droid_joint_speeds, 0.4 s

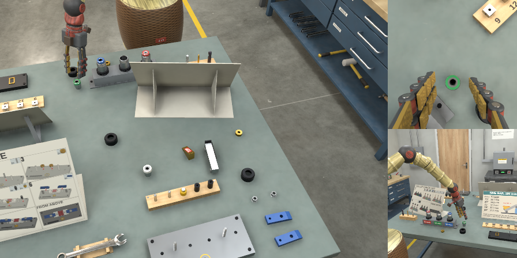R joints 46 17 34 85 0 24 -1, 503 -483 97, 23 -23 -95, -71 -71 0, 56. Torso joints 261. Base. Camera 1791 -471 1146, -59 26 -76, 36 93 4

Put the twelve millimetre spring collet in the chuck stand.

[0.00, 0.01, 0.00, 0.00, 0.00, -0.01, 0.00, 0.58, 0.000, 0.000, 0.000, 0.000]
